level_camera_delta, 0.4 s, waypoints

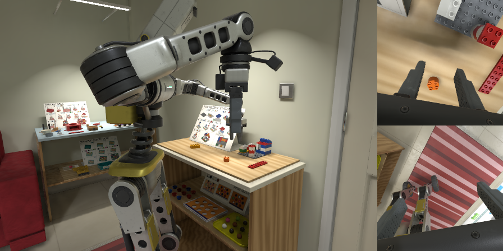R 107 91 522, 0 100 0, -15 0 -99, 110. L 269 317 1263, 0 100 0, 70 0 -72, 46. Base. Camera 442, 0 18 98, 100 2 0

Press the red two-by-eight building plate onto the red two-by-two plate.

R500500500 L581533371500513500500 B500500500
